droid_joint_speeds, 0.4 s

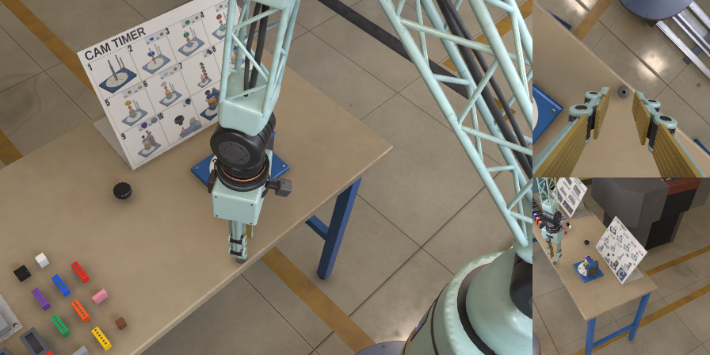R joints -24 36 138 -5 6 -5, 499 202 879, 0 -1 -100, -56 83 -1, 39. Torso joints 155. Camera 85 585 1860, 41 -43 -80, -68 -73 5

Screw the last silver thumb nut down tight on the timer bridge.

[-0.03, 0.07, 0.02, -0.17, -0.11, 0.13, 0.78, 0.000]
